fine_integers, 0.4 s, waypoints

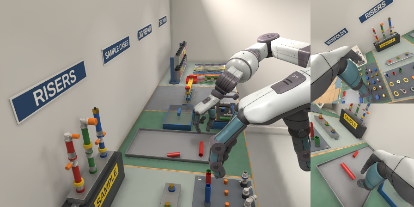R 597 -293 90, 2 3 -100, 97 25 2, 11, tips 22 36 154, 23 81 155, 9 54 93. L 584 418 445, 0 0 -100, -100 0 0, 119, tips 22 14 152, 30 -130 154, 6 -130 154. Base. Camera 723 761 714, 9 -91 -41, -100 -7 -6
59709,-29316,8997,-19161,-24815,-539,1150,2187,3580,15352,2329,8106,15531,896,5434,9291,58387,41848,44505,-22223,22195,-38,11900,2150,1371,15189,2990,-12968,15357,580,-13019,15447,0,0,0

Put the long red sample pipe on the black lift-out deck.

61509,-27409,6688,-20800,-23837,-543,1136,2179,3588,15353,2324,8096,15531,895,5436,9305,58394,41829,44474,-22224,22216,2,11900,2150,1371,15189,2990,-12967,15357,580,-13019,15447,-18,-10,-9
